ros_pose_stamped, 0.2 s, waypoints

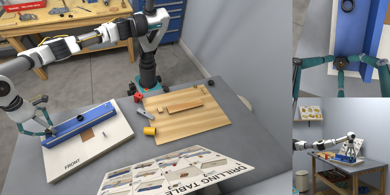R 555 -693 74, 0 0 -100, 97 -22 0, 37, tips 0 -25 199, 21 13 199, -22 12 199. Base. Camera 963 -364 654, -57 20 -79, 36 93 -2
pose: {position: {x: 0.5546, y: -0.6930, z: 0.0742}, orientation: {x: -0.782, y: -0.623, z: 0.000, w: 0.002}}
gripper: {position: 0.0371}
thumb: {thumb_x: 0.0000, thumb_y: -0.0248, thumb_z: 0.1985}
index: {index_x: 0.0210, index_y: 0.0125, index_z: 0.1992}
middle: {middle_x: -0.0224, middle_y: 0.0122, middle_z: 0.1993}
base: {forward: 0.0000, left: 0.0000, turn_left: 0.000}

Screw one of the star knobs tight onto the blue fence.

pose: {position: {x: 0.5541, y: -0.6935, z: 0.0800}, orientation: {x: -0.682, y: -0.732, z: 0.000, w: 0.000}}
gripper: {position: 0.0396}
thumb: {thumb_x: 0.0000, thumb_y: -0.0263, thumb_z: 0.1995}
index: {index_x: 0.0229, index_y: 0.0131, index_z: 0.1992}
middle: {middle_x: -0.0221, middle_y: 0.0119, middle_z: 0.1992}
base: {forward: -0.0001, left: -0.0003, turn_left: 0.000}
